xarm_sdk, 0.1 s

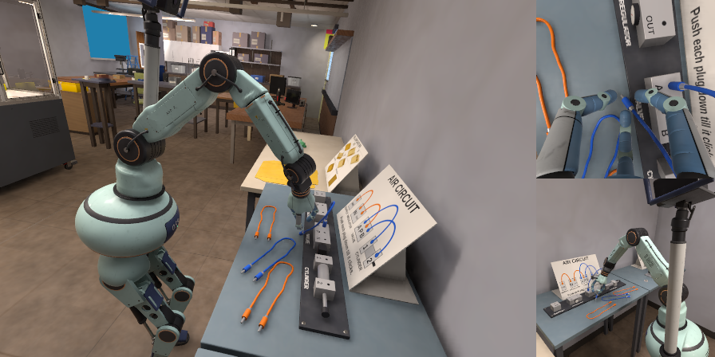R 550 -54 69, 22 33 -92, 66 -75 -11, 30, tips 0 -23 146, 20 12 147, -20 11 147. Base. Camera 351 -835 572, 7 91 -41, 99 -3 10
arm.set_servo_cartesian([549.5, -53.5, 68.6, -173.3, -22.2, 38.8])
arm.set_gripper_position(181)
arm.move_thumb(0.0, -22.6, 146.3)
arm.move_index(20.0, 12.1, 146.9)
arm.move_middle(-20.3, 11.3, 146.6)
base.move(0.0, 0.0, 0.0)

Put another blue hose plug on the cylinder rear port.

arm.set_servo_cartesian([547.0, -55.2, 61.5, -175.4, -21.7, 39.5])
arm.set_gripper_position(118)
arm.move_thumb(0.0, -17.6, 144.3)
arm.move_index(13.0, 7.1, 143.9)
arm.move_middle(-13.3, 7.3, 143.6)
